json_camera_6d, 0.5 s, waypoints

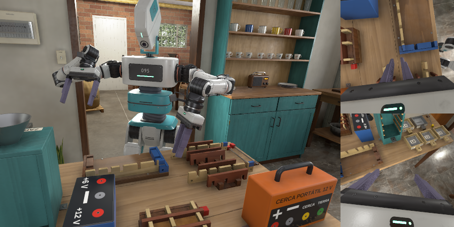R -429 -54 943, -15 95 -28, -98 -10 18, 128. L 27 146 785, -30 93 19, -34 -29 89, 23. Base. Camera 486, 4 -95 -31
{"right": {"position": [-0.429, -0.054, 0.943], "rotation": [-0.147, -0.304, -0.941, -0.978, -0.098, 0.184], "gripper": 0.128}, "left": {"position": [0.027, 0.146, 0.785], "rotation": [-0.891, -0.207, -0.403, -0.336, -0.294, 0.895], "gripper": 0.023}, "base": [0.000, 0.000, 0.000]}

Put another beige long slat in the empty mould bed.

{"right": {"position": [-0.429, -0.054, 0.943], "rotation": [-0.147, -0.304, -0.941, -0.978, -0.099, 0.185], "gripper": 0.128}, "left": {"position": [0.228, 0.163, 0.791], "rotation": [-0.737, -0.508, -0.446, -0.333, -0.300, 0.894], "gripper": 0.023}, "base": [0.000, 0.000, 0.000]}
